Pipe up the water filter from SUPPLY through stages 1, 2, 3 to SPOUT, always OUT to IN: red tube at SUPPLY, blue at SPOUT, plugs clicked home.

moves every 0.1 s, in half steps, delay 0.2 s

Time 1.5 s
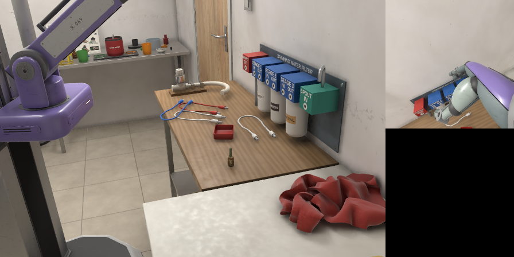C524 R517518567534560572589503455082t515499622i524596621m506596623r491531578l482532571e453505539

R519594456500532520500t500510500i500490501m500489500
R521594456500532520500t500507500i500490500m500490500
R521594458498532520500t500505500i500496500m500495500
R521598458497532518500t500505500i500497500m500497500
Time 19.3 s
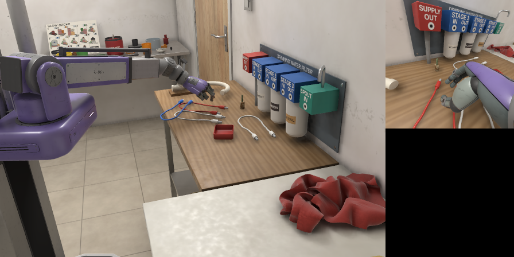C524 R503635641530590532582494443029t515525622i524569623m506570623r491531578l482532570e451587620

R438500573468496529500
R443502565478496520500
R456500548487498511500
R472500528
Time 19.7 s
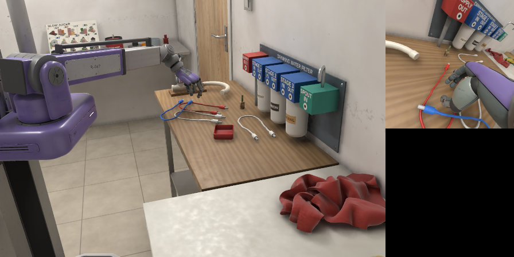C524 R491635655509599511584499445029t515525622i524569623m506570623r491531578l482532570e450583638

R485500513498500502500
hold
hold
hold
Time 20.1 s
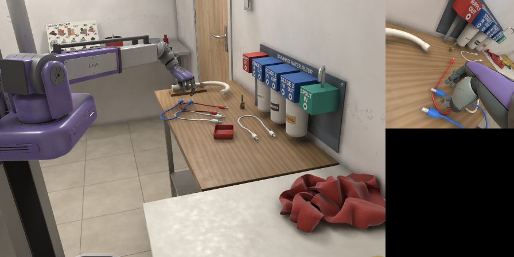C524 R484636662504600505584499446029t515525622i524569623m506570623r491531578l482532570e446582648

hold
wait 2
R507510491502498500500
R513522485502496500500
R511534485500496502500
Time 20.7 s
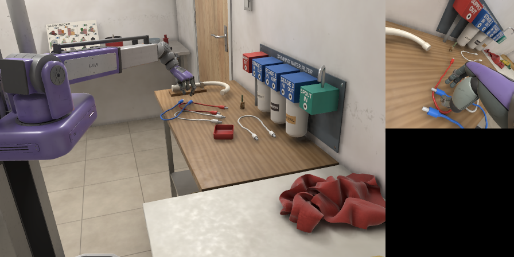C524 R484636662504600505584500446029t515525622i524569623m506570623r491531578l482532570e447583647

R507540491
R504536496500498500500
R500524498
R498512498
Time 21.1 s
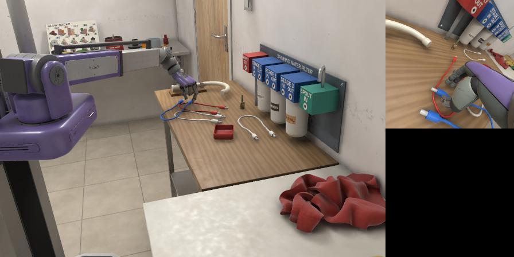C524 R486644660502600505585501448029t515525622i524569623m506570623r491531578l482532570e448590645

hold
R500498498
hold
hold
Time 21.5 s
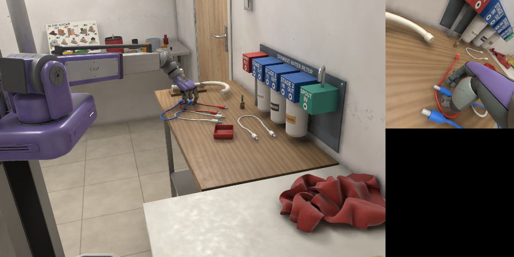C524 R486646660503600505586500449029t515525622i524569623m506570623r491531578l482532570e448591645

hold
R500500498
R500504498
R500508498
R500508498
R500498498
hold
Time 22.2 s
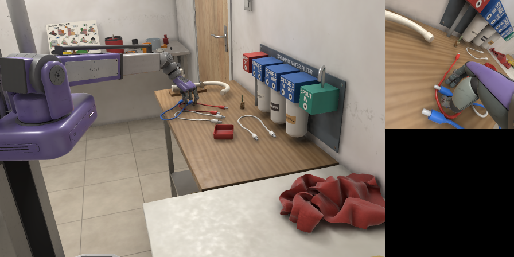C524 R486647659503600505586500449029t515525622i524569623m506569623r491531578l482532570e448592645

hold
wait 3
Rt500502500m500498500
Rt500506500i500497500m500495500
Rm500495500
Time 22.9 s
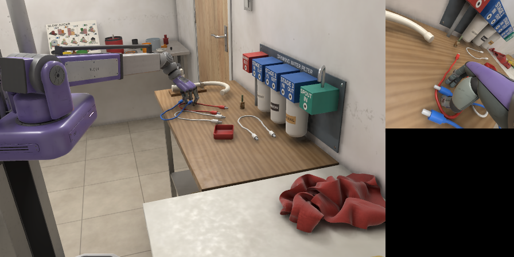C524 R486647659503600505586500449028t515526622i524569623m506569623r491531578l482532570e448592645

R498498500t500505500i500497500m500495500
Rt500505500i500497500m500495500
Rt500505500i500497500m500495500
Rt500505500i500496500m500495500
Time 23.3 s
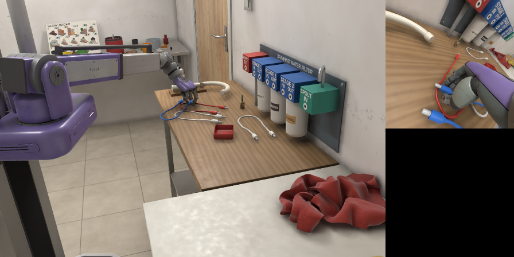C524 R486647660503600505586500449017t515532622i524566623m506563623r491531578l482532570e448592645

Rt500499500m500499500
Ri500496499m500500499
R500500498i500496499
hold
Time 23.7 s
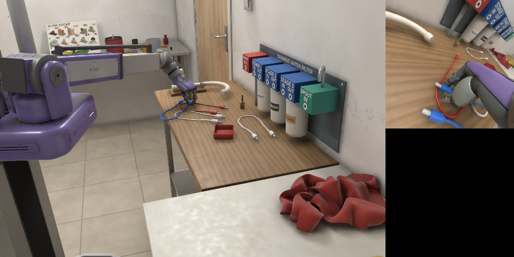C524 R486647660503600505586500449014t515532623i524561623m506562623r491531578l482532570e448592645

Rt500506498i500502500m500498499
Rt501515495i499499500m500494498r500499496l501499498
Rt502521491i498494498m499490496l501499496
Rt502519492i498490497m499489495r501499496l502499496
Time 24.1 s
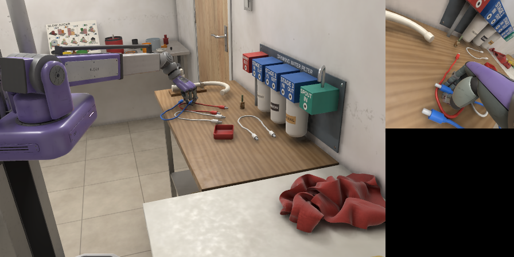C524 R486647660503600505586500449012t515534622i524561622m506561622r491531578l482532570e448592645

Ri498489497r501499496l502500496
Rr500499496l502500496
Rt502518492i499491498m500490496r500499496l501499496
Rr500499496l501499496
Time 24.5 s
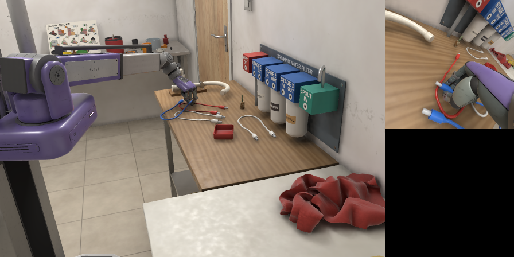C524 R486647660503600505586500449009t516537621i523562623m506560622r492530573l483531564e448592645

R502496498r500499496l500499496
R505484492r500499496
R509466485t502519492r500499496l500500498
R516446477
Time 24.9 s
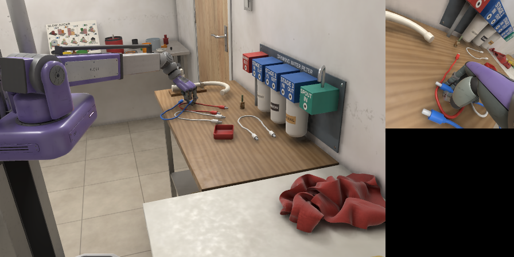C524 R487646659503600505586500449009t516537621i523562623m506561623r492528569l483530559e449591645

R522430468r500500497l500501499
R527414458
R530404451
R530402447500500498500i499490497r500501498
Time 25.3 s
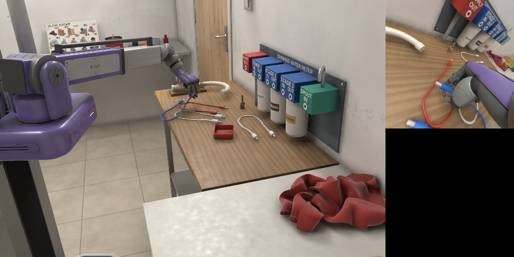C524 R491632653503600506586501449009t516537621i523562623m506561623r492528566l483531557e452579638

R528402446500500496500
R527404442500500494500
R527406438500502494500
R525408436501502492500
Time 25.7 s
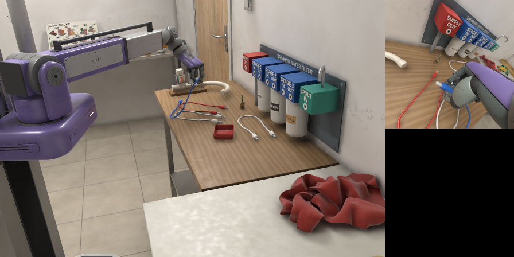C524 R496614643504600506586499449009t516537621i524562623m506561623r492529565l483531557e455566631

R525410434501500490500
R522412430501504490500
R520416426501508488500
R518420424503514486500
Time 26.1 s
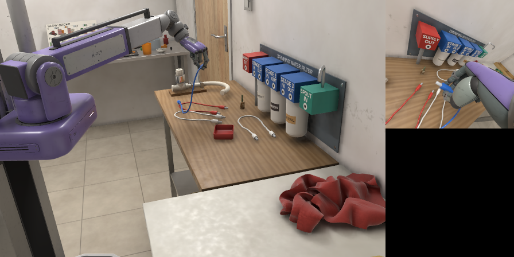C524 R502595629510599507585495448009t516537621i524562622m506561623r492529565l483531557e457550618

R518424420505518486500
R516428418505520486500
R513432415507522485500
R513438411509526485500
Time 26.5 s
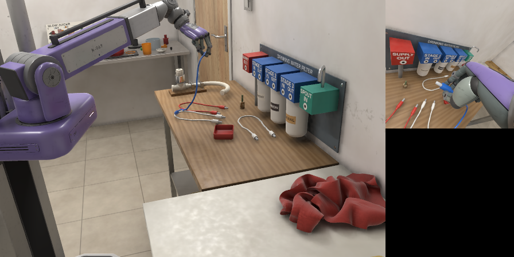C524 R506576611522597508577488437009t516537621i524562622m506561623r492529565l483531557e457536601

R513444411509528485500
R511448407511530487500
R508454405513532487500
R508462405513532489500
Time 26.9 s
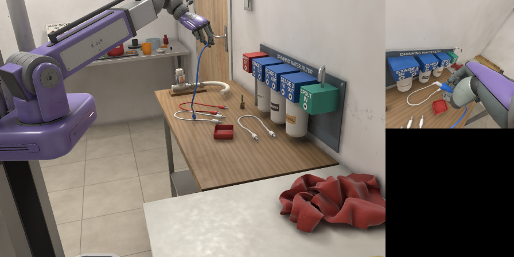C524 R509565594532594510564486424009t516537621i524562622m506561623r492529565l483531557e456530591

R510468403513534493500
R508476401516534497500
R508480399516534499500
R508488397514534501500
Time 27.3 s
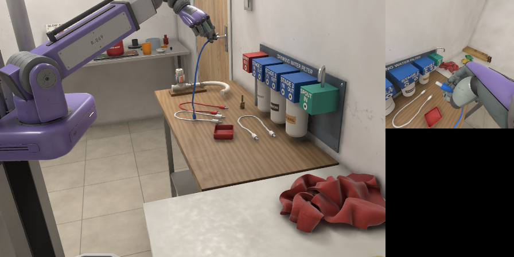C524 R511557571542590511540493409009t516537621i524562622m506561623r492529565l483531557e459523573

R510494397512534503500
R512504395512530505500
R513514393510524505500
R516524394504514506500
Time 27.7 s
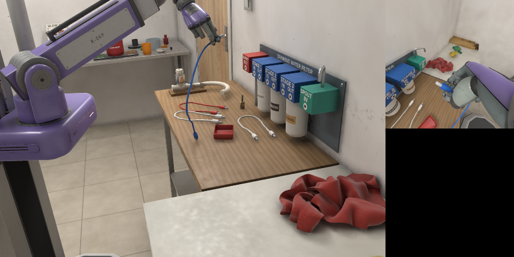C524 R513556549543590511518504402009t516537621i524562622m506561623r492529565l483531557e464520558

R520534394499506508500
R524546400495502514500
R529554409494500521500
R536562421492500525500
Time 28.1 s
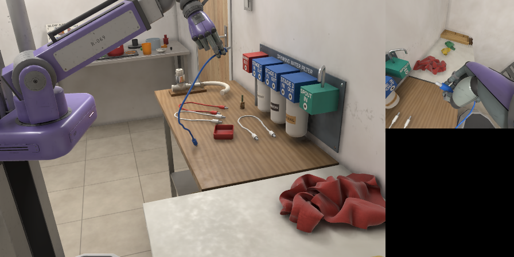C524 R517562530539592510511506401009t516537621i524562622m506561623r492529565l483531557e468523544

R545570432492500529500
R552576450492500531500
R559582463490500529500
R565584481492500525500
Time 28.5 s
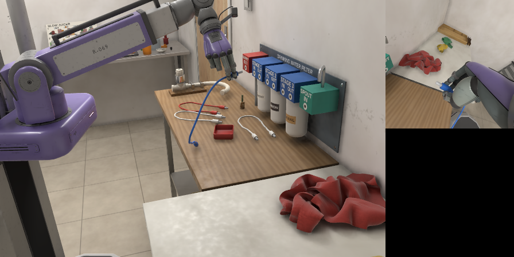C524 R526578513518598505510504401009t516537621i524562622m506561623r492529565l483531557e487534531

R566582495494500521500
R563572505497500514500
R553556512499500508500
R537538511
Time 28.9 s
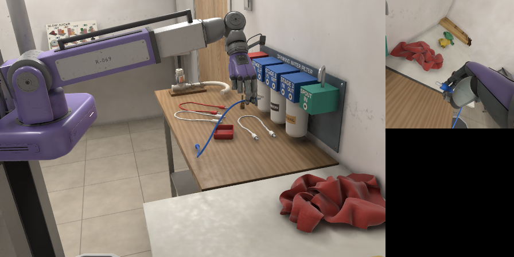C524 R538594510503600501509501400009t516537621i524562622m506561623r492529565l483531557e503545531

R525524508
R512510505
R504504502
hold
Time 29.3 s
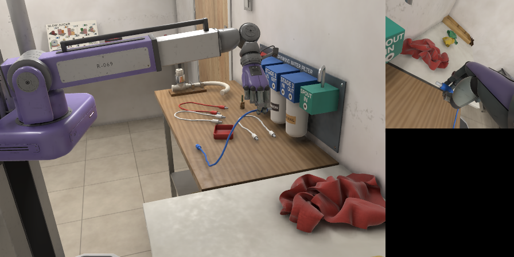C524 R546602513500600500509500400009t516537621i524562622m506561623r492529565l483531557e515553534

hold
R498496498
hold
hold
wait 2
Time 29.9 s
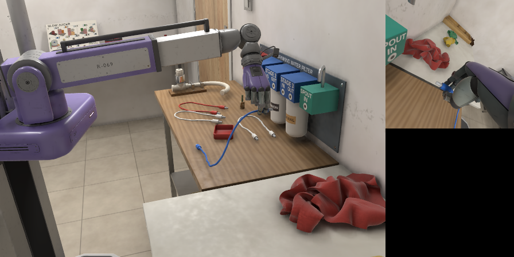C524 R546603513500600501509500400009t516537621i524562622m506561623r492529565l483531557e515553534

R520500500
R545502504500498500500
R559502507
R563500509500498498500
R565500511
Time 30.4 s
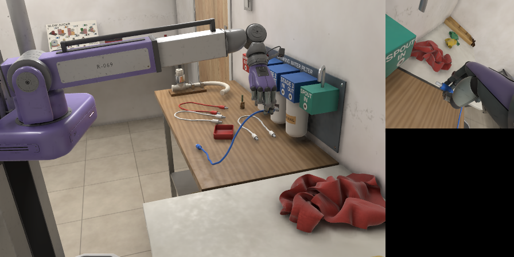C524 R554603514500600500510500401009t516537621i524562622m506561623r492529565l483531557e522554535

R563500513500498498500
R551498510500498498500
R535498507
R516498503
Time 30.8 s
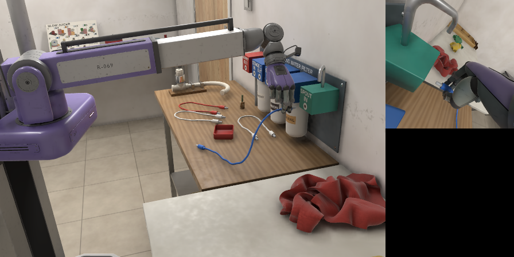C524 R567604517501600500511500401009t516537621i524562622m506561623r492529565l483531557e535554538

hold
hold
hold
hold
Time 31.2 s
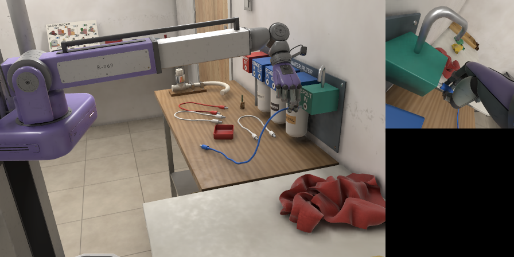C524 R570604517501600500511500401009t516537621i524562622m506561623r492529565l483531557e537554539

hold
R498496496
hold
hold
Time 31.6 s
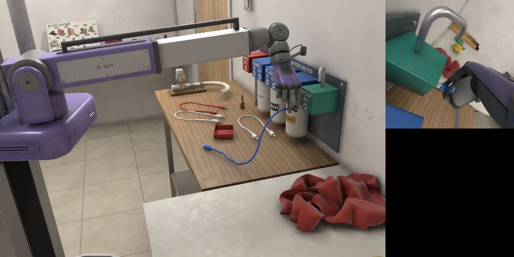C524 R570604517501600500511500401009t516537621i524562622m506561623r492529565l483531557e537554539

R496496498
hold
hold
R500498498
R504498500
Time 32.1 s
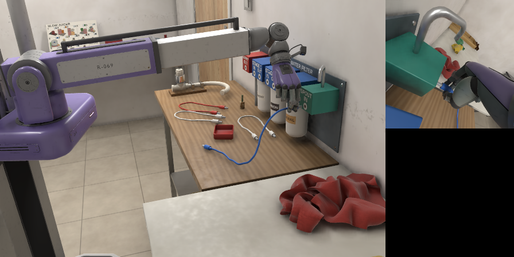C524 R569604517501600500511500401009t516537621i524562622m506561623r492529565l483531557e537554539

R506498500
R508498501
R508496501
R508496499
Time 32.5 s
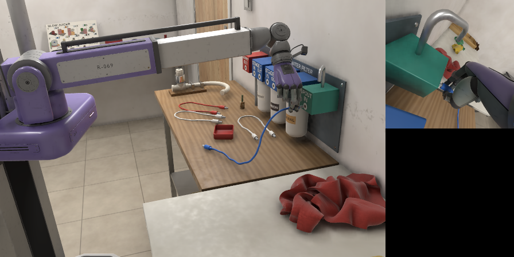C524 R571604517501600500511500401009t516537621i524562622m506561623r492529565l483531557e538554539

R506498500
R504498500
R502496500
R504496500
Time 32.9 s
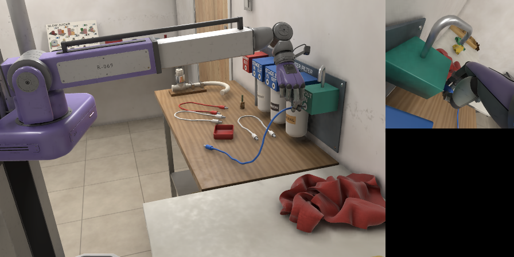C524 R573604518501600500511500401009t516537621i524562622m506561623r492529565l483531557e540554539

R508498499
R510498501
R512498503
R510498503
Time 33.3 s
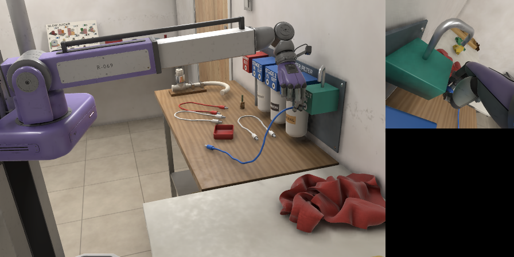C524 R574604518501600500511500401009t515537621i524562622m506561623r492529565l483531557e542554540

R506496502
R498498498
hold
hold
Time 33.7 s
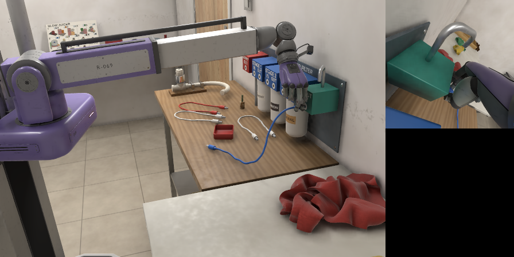C524 R575604518501600500511500401009t515537621i524562622m506561623r492529565l483531557e543554540

hold
hold
hold
R500496500t503524489i498487497m499486494
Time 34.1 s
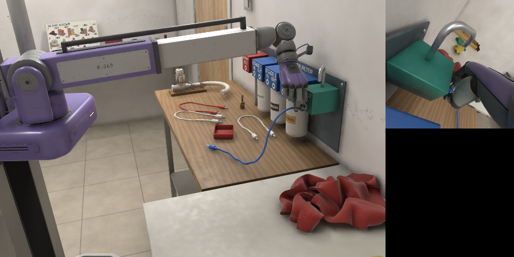C524 R575604518501600500511500401009t515537621i524562622m506561623r492529565l483531557e543554540

R502496502t506538476i496478493m499477488l501500502
R502498504t509546464i495471488m498471483
R504498504t510547462i495470487m499471482l501500501
R506498504t510547462m499471482r499500498
R510500505t510547462i495469486m498470481
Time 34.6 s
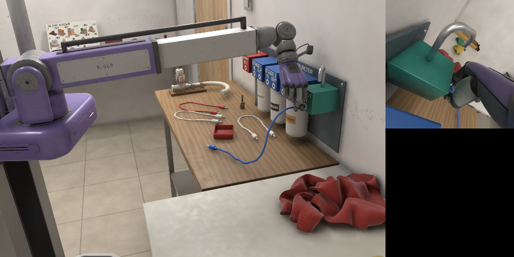C524 R575604519501600500511500401007t515538621i523561623m505560623r492529565l483531557e543554540

R515500509t510548462m498469481
R517500511500498500500
R521502512
R519500513
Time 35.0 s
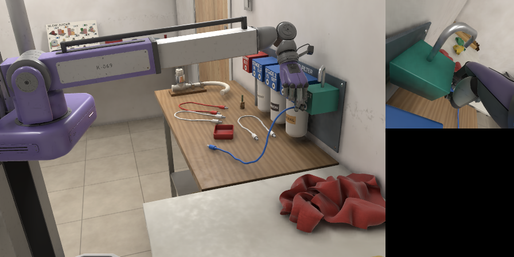C524 R576604519501600500511500401007t515540620i524562623m506561624r492529565l483531557e545555541

R519500515t511546462i494466485m498466479l501500500
R519500515
R519500515
hold
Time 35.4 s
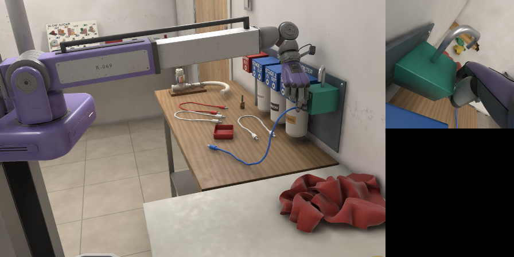C524 R577604520500600499510499401007t513541620i524563623m505563625r492529565l483531557e546555542

hold
R511500507
R502498502
R496496498
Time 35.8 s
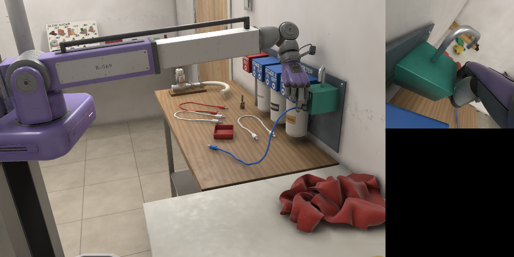C524 R577604520500600499510499400006t513541620i524563623m505563625r492529564l483531557e546555542

R494496496
R494496496
hold
hold
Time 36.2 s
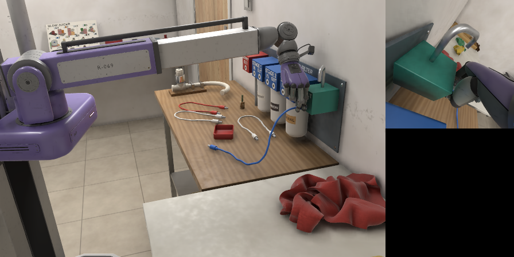C524 R576604519501600500511500401006t515541620i525563623m506562625r492529564l483531557e544555541

Rt508543467i494469487m498469481r500500499l500500502
Rt504524486i496483495m499484491r500500503l500501504
Rt500496499i499500499m500501497r500501509l500501511
Rt499485502i500506500m500508499l500500508
Rt499484502i500507500m500508499l500500505
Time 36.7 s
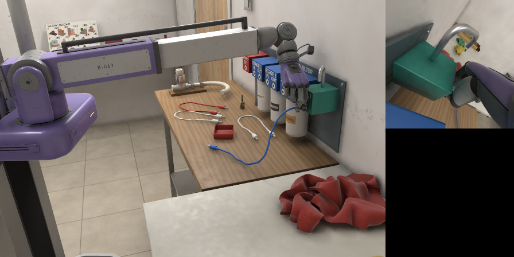C524 R576604519501600500512500401008t516540620i524564623m506562624r492529567l483531559e543554541

Rt499487502m500507500r499501503l500500502
Rt500496500i500502500m500502500r499501503l500501502
Rr500501503l500501502
R494494496t500502500i500499500m500499500r500501502l500501502
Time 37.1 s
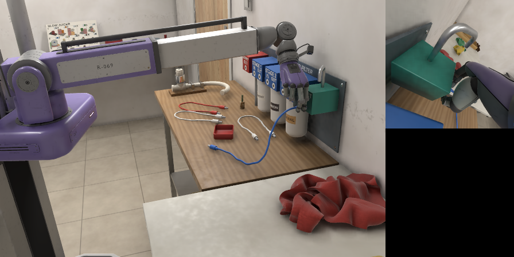C524 R576604519501600500512500401031t515524622i524570623m507571623r491530575l482531566e543554540

R486490495t500501500l500501504
R469482490
R449470486
R446456474500492498500
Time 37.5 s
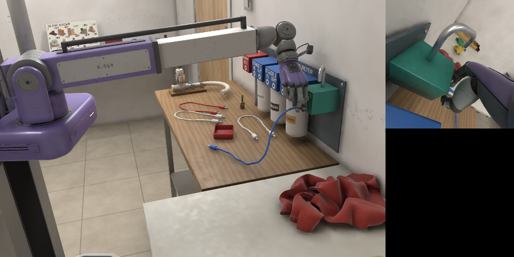C524 R575603519501600500512500401029t515525622i524570623m506570623r491531578l482532569e542554540

R463444461500476498500
R478446448498460494500
R477458440495450490500
R469472434493446489500
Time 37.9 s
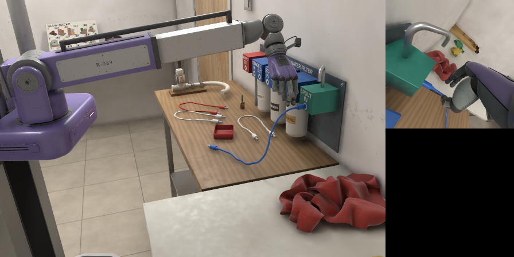C524 R565593513502600500523499403029t515525622i524570623m506570623r491531578l482532570e527545532

R463488437491446487500
R459502437489446489500
R457512439487446493500
R457522437486446497500
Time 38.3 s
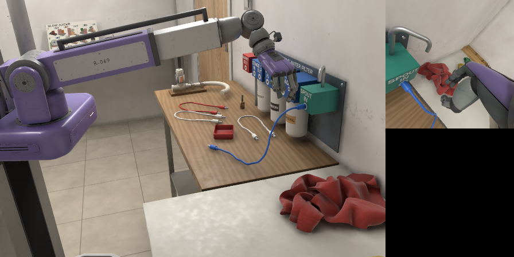C524 R559589499511599497559491420029t515525622i524570623m506570623r491531578l482532570e507545516

R455528439484448499500
R455534439484448501500
R453540442484448503500
R451544442484450505500
